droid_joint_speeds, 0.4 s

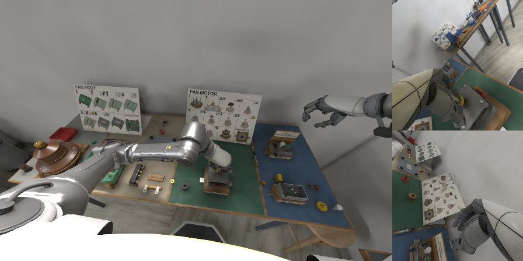R joints 113 107 -126 134 70 -24 11, 542 -388 328, 27 -8 -96, 71 69 14, 24, tips 15 30 134, 25 70 135, 7 71 135, -11 44 71. L joints 41 30 -61 135 54 -74 -11, 389 -58 141, 14 -5 -99, 25 97 -2, 10, tips 17 -32 122, 18 -70 124, 7 -48 71, -11 -45 64. Torso joints 786. Base. Head 7 49. Camera 132 8 682, 65 9 -75, 13 -99 0

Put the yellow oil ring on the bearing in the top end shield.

[0.00, 0.00, 0.00, 0.00, 0.00, 0.00, 0.00, 0.76, 0.000, 0.000, 0.000, 0.000, 0.000, 0.000, 0.000, 0.000, 0.000, 0.000, 0.000, 0.000, -0.01, 0.00, -0.01, 0.01, -0.02, 0.00, 0.00, 1.00, 0.000, 0.000, 0.000, 0.000, 0.000, 0.000, 0.000, 0.000, 0.000, 0.000, 0.000, 0.000, 0.000, 0.000, 0.000, 0.000, 0.00, 0.00]
